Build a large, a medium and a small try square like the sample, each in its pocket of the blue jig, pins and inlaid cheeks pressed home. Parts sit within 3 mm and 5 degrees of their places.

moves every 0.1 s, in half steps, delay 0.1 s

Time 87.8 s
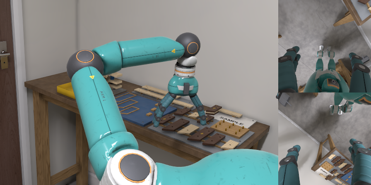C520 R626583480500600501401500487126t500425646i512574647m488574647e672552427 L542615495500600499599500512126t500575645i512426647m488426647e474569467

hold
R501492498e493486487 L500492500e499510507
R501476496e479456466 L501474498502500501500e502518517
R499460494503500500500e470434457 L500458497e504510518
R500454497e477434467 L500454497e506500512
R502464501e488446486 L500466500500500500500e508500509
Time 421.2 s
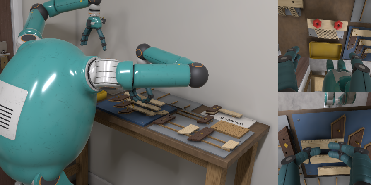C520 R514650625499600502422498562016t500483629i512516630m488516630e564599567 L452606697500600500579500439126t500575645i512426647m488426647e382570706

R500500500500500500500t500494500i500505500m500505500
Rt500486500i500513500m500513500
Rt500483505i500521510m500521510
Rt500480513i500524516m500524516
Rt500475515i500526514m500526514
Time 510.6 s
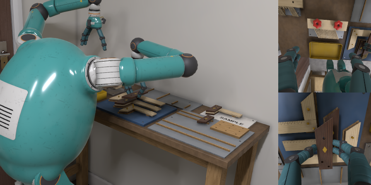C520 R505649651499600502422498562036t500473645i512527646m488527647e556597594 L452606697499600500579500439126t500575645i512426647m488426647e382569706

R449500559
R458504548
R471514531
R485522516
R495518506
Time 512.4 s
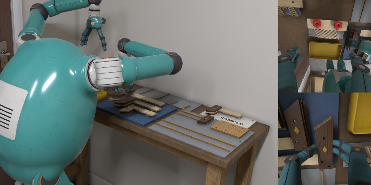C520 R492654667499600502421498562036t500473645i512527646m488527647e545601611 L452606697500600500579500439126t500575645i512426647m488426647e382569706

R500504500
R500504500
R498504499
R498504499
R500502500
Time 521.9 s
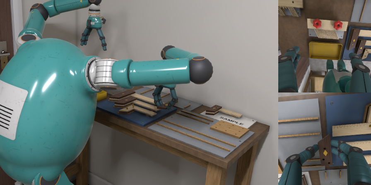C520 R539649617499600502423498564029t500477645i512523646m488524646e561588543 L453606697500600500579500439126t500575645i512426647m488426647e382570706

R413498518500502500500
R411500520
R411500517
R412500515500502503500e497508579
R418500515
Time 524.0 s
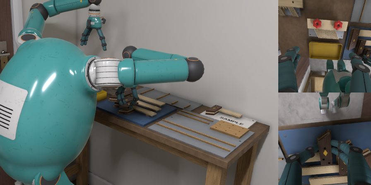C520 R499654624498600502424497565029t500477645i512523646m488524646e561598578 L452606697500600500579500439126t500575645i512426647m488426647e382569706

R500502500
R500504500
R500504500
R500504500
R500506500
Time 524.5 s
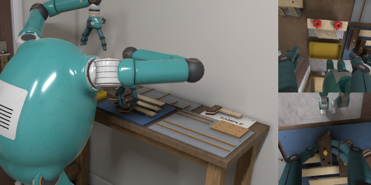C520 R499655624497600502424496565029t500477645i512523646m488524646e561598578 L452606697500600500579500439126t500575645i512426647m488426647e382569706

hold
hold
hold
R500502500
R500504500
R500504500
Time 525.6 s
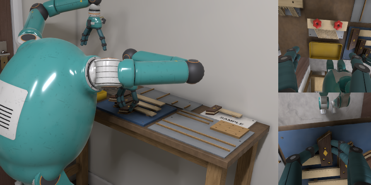C520 R499656624497600502424496565029t500477645i512523646m488524646e561599578 L453606697500600500579500439126t500575645i512426647m488426647e382569706

Rt500508498i500494499m500493499
Rt500503499i500498499m500497499
Rt500499500i500501500m500501500
Rt500498500i500502500m500502500
Rt500498500i500502500m500502500
Ri500502500
Rt500499500m500501500
Rt500498500
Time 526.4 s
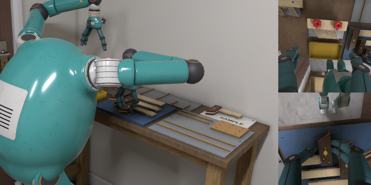C520 R499656624497600502424496565036t500473645i512526646m488527646e561599578 L453606697500600500579500439126t500575645i512426647m488426647e382569706

Ri500501500
Rt500498500i500501500m500501500
hold
R500498500
R500482500i500501500
R500468500t500496500i500505500m500504500
R507468498497500498500
R514478495494498495500t500495500i500505500m500505500
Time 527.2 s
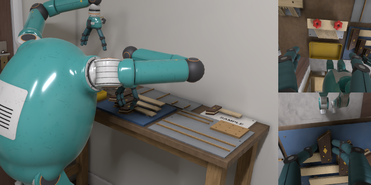C520 R499652624498600502424497565041t500470645i512529646m488529646e561596578 L452606697500600500579500439126t500575645i512426647m488426647e382569706

R519486495493498492500t500494500i500505500m500506500
R521492493493498492500
R521494493493498492500t500493500i500507500m500507500
R519494492493498492500t500496500i500505500m500504500
R519492492493498492500t500492500i500509500m500508500
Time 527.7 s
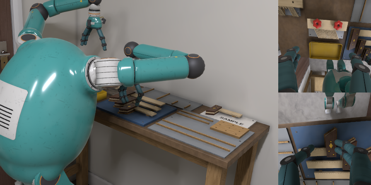C520 R504649622504600497423505564054t500463645i512535646m488535646e561594578 L453606697500600500579500439126t500575645i512426647m488426647e382569706

R521494493493496492500t500496500i500504500m500504500
R521496493493496492500t500491500i500509500m500509500
R518498493493498492500t500497500i500503500m500504500
R511506496496500495500t500494500i500506500m500506500
R505514496498500496500
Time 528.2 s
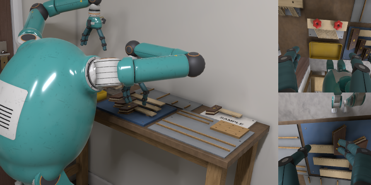C520 R510647620511599491422514562073t500454645i512544646m488544646e561592578 L453606697500600500579500439126t500575645i512426647m488426647e382569706

R501516498
R500514500
R499512502
R499512502
R500512500
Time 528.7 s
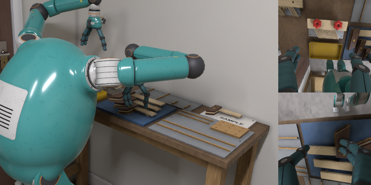C520 R510651619513599490423516561079t500451645i512547646m488547646e561594578 L453606697500600500579500439126t500575645i512426647m488426647e382569706

R500514500i500501501
R500518500
R501520498m500503501
R501524498i500504501
R501528498m500505501
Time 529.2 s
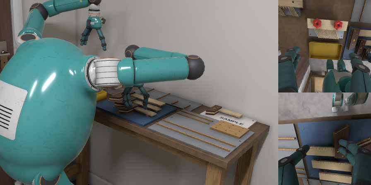C520 R510652620511599492422514562076t500451645i512545646m488545646e561595577 L452606697500600500579500439126t500575645i512426647m488426647e382569706

R504528498i500506502m500507502
Ri500508502m500509502
Ri500509502m500510502
Ri500510502m500511502
Ri500511502m500512502
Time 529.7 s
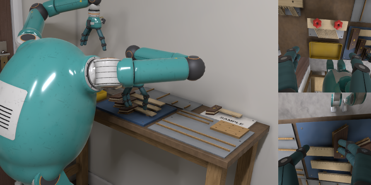C520 R509653620510599494422512561075t500451645i512543645m488543645e562595576 L452606696500600500579500439126t500575645i512426647m488426647e382569706

Ri500512502m500513502
Ri500513502m500513502
Rm500514502
R500502503500500500500t500503501i500510502m500511502 L502502504
hold
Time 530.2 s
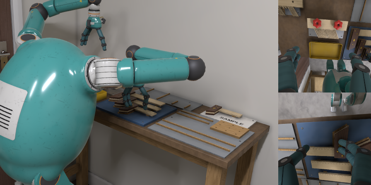C520 R510652620510599494422511561076t500451645i512544646m488544646e562595576 L452606696500600500579500439126t500575645i512426647m488426647e382569706

Rt500503500i500501500m500503500
R500504500i500496499m500497499
Ri500495499m500496499 L500500500
Ri500494499m500495499
Ri500494499m500494499
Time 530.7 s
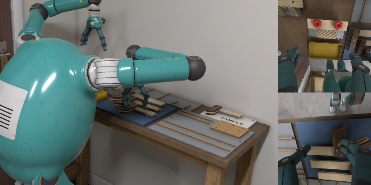C520 R509652621509599495422510562079t500454645i512550647m488551647e562595576 L452606697500600500579500439126t500575645i512426647m488426647e382569706

Ri500494499m500493499
Ri500497500m500493500
Rt500497500i500503500m500497500
R501490498
R501474498i500504500m500501500
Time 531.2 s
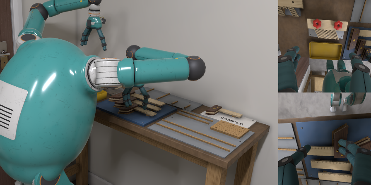C520 R510652621509599494422511561074t500454645i512545646m488545646e562595576 L452606697500600500579500439126t500575645i512426647m488426647e382569706

R499462514m500502500
R496458535i500501500m500503500
R490466555
R487482573
R486496570
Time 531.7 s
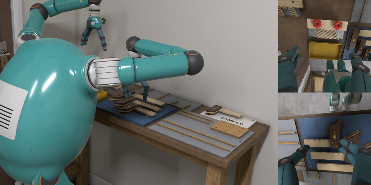C520 R508643629510599494422511561079t500451645i512548646m488547646e559591586 L453606697500600500579500439126t500575645i512426647m488426647e382569706

R490504555
R493510532
R497516510
R499516502
R500514500
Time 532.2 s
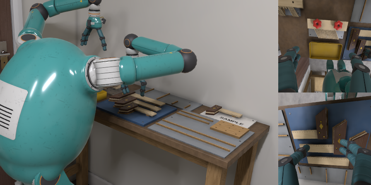C520 R506645640510599493422512561079t500451645i512548646m488548646e556594593 L453606697500600500579500439126t500575645i512426647m488426647e382569706

R500514500
R500512500
R499512502
R499512502
R499514502
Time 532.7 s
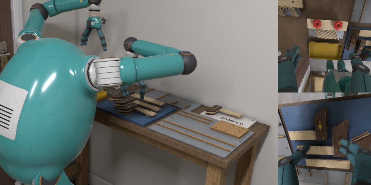C520 R506648640510599494422511561079t500451645i512548646m488548646e556595593 L453606697500600500579500439126t500575645i512426647m488426647e382569706

R499512502
R498512499
R498512499
R499508502
hold
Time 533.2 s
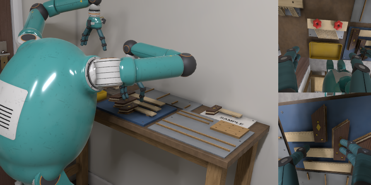C520 R506651640510599494422511561079t500451645i512548646m488548646e556597594 L453606697500600500579500439126t500575645i512426647m488426647e382569706

hold
R502498497495500496500
R505496494492500494500
R502500497
R498508499
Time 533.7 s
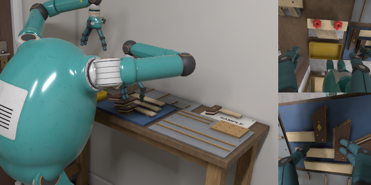C520 R506651639512599491422515561079t500451645i512548646m488548646e555597595 L453606697500600500579500439126t500575645i512426647m488426647e382569706

R498512499
R500514500
R500518500i500501501m500502501
R501522498i500502501
R501526498
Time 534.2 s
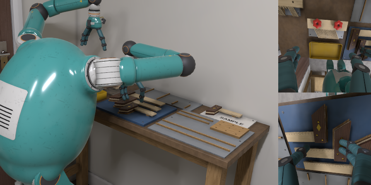C520 R506652640511599492422514561077t500451645i512546646m488545646e555597595 L452606697500600500579500439126t500575645i512426647m488426647e382569706

R501526498i500504501m500505501
R502526497i500505502m500506502
Ri500507502m500508502
Rm500509502
Ri500508502
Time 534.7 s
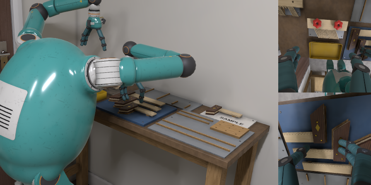C520 R506652640510599494422512561075t500451645i512544646m488544646e556598594 L452606697500600500579500439126t500575645i512426647m488426647e382569706

R502524497i500509501m500510501
R502510497i500510501m500511501
R502492501m500512501
R494476524i500509501e483468532
R489464547i500501500m500503500e473448545
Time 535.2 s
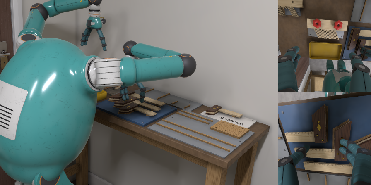C520 R506651640511599491422514561084t500451645i512552647m488553647e555595596 L453606697499600500579500439126t500575645i512426647m488426647e382570706

R485472565i500496499m500495499e464462553
R484488576i500494499m500493499e460488558
R487502569e462500552
R489512550
R494514528
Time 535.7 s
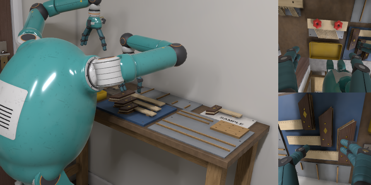C520 R502646657512599490422516561080t500452645i512549647m488549646e547591608 L452606697499600500579500439126t500575645i512426647m488426647e382569706

R497518508500500500500
R500516500
R500514500
R500512500
R500512500
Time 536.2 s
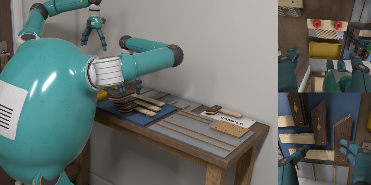C520 R501650660512599490422516561080t500451645i512549647m488548646e545593611 L453606697500600500579500439126t500575645i512426647m488426647e382569706

R498512499
R498514499
R500520500
R501522498m500501501
R501526498
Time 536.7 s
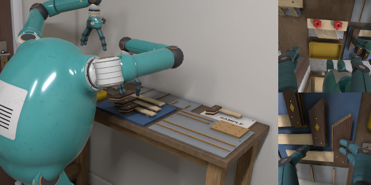C520 R501652661512599491422515561077t500451645i512546646m488546646e545594610 L452606697500600500579500439126t500575645i512426647m488426647e382569706

R501528498i500503501m500503501
R502528497i500505501m500505501
Ri500506502m500507502
Ri500507502m500508502
Ri500508502m500509502
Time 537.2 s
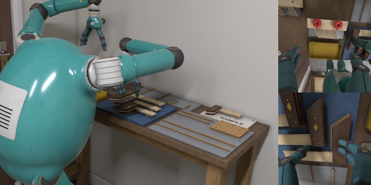C520 R501652661510599493422512561075t500451645i512544646m488544645e546595610 L452606697500600500579500439126t500575645i512426647m488426647e382569706

Ri500509502
Ri500510501m500510501
R502526497i500510501m500511501
R502510497i500511501m500512501
R502490497t500499500i500512501m500513501
R498466496t500498500i500512500m500513500
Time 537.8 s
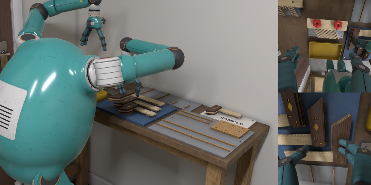C520 R501652661510599492422513561078t500451645i512546647m488546647e546595610 L453606697500600500579500439126t500575645i512426647m488426647e382569706

R496444492497500498500t500495500
R498448483502500501500t500495500i500500499m500500499
R497468475503500502500t500493500i500500499m500499499
R495480474504500505500t500494500i500501500m500500499
R494484475504500505500i500502500m500501500
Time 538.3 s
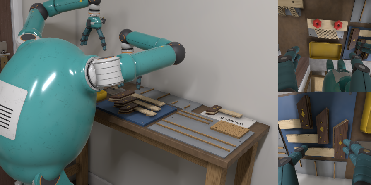C520 R500641657510599492422513561093t500446645i512556647m488556646e547589608 L452606697500600500579500439126t500575645i512426647m488426647e382569706

R494484475504500505500t500494500i500505500m500505500
R495484474502500504500t500497500i500501500m500502500
R495486474502500504500t500492500i500507500m500507500
R494486475504500505500t500498500i500502500m500501500e513488477
R495486474504500505500t500491500i500509500m500509500
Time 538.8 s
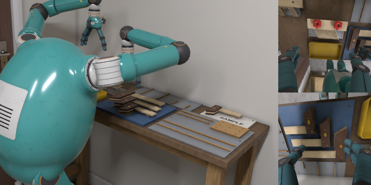C520 R499636650506600496421507561104t500438645i512560647m488560646e550587602 L453606697500600500579500439126t500575645i512426647m488426647e382569706

R495486474504500505500t500499500i500501500m500501500
R494486475504500505500t500491500i500509500m500509500
R494486475504500505500t500498500i500501500m500501500
R496490482502502504500t500493500i500508500m500508500
R499496492
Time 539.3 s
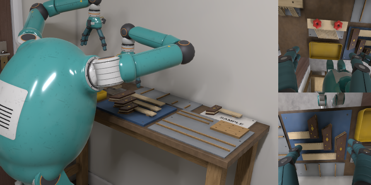C520 R497632642501600500421501562122t500429646i512569647m488569646e554585595 L453606697500600500579500439126t500575645i512426647m488426647e382569706

R500500497499500502500i500504500
hold
hold
hold
hold
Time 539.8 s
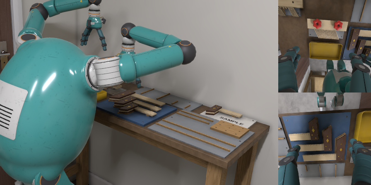C520 R497632641500600500422500562126t500425645i512574647m488574646e554585594 L453606697500600500579500439126t500575645i512426647m488426647e382569706

hold
hold
hold
hold
hold
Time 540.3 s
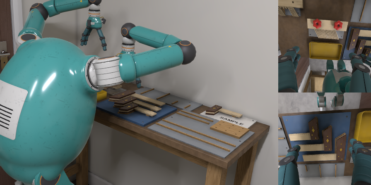C520 R497632641500600500422500562126t500425645i512574647m488574646e554585594 L453606697500600500579500439126t500575645i512426647m488426647e382569706

done
